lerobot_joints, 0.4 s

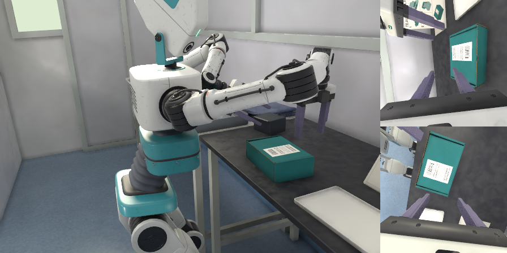R joints 110 37 -101 86 -69 89 -52, 507 -183 176, -2 10 -99, 99 15 0, 90. L joints 115 6 -99 134 -125 97 42, 408 -25 207, 82 -12 -55, -56 -10 -82, 60. Torso joints 301. Base. Camera -151 -1085 575, 24 92 -32, 96 -27 -5
{"right_j1.pos": 110.4, "right_j2.pos": 37.5, "right_j3.pos": -100.8, "right_j4.pos": 85.6, "right_j5.pos": -69.5, "right_j6.pos": 89.4, "right_j7.pos": -51.5, "right_grip.pos": 71, "left_j1.pos": 115.0, "left_j2.pos": 5.8, "left_j3.pos": -98.7, "left_j4.pos": 133.6, "left_j5.pos": -124.8, "left_j6.pos": 97.5, "left_j7.pos": 41.7, "left_grip.pos": 47, "t1.pos": 301.1, "forward.pos": 0.0, "left.pos": 0.0, "turn_left.pos": 0.0}

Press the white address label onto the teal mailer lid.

{"right_j1.pos": 109.0, "right_j2.pos": 37.7, "right_j3.pos": -102.5, "right_j4.pos": 102.5, "right_j5.pos": -72.4, "right_j6.pos": 81.1, "right_j7.pos": -28.9, "right_grip.pos": 34, "left_j1.pos": 119.6, "left_j2.pos": 23.9, "left_j3.pos": -97.8, "left_j4.pos": 135.6, "left_j5.pos": -122.7, "left_j6.pos": 88.4, "left_j7.pos": 27.8, "left_grip.pos": 47, "t1.pos": 301.3, "forward.pos": 0.0, "left.pos": 0.0, "turn_left.pos": 0.0}
